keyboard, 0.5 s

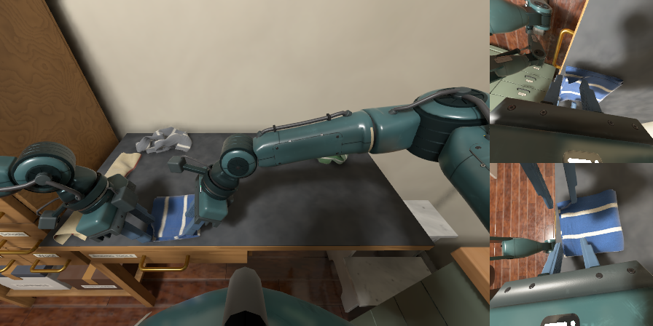R -121 395 243, -53 84 -9, -17 0 99, 34. L -214 393 225, 36 93 6, -15 0 99, 34. Base. Head 0 42. Camera 1290, 0 67 74, 100 0 0

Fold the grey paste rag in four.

R> d25 r28 w5 e3 l1 L> a11 r26 w10 e3 j1
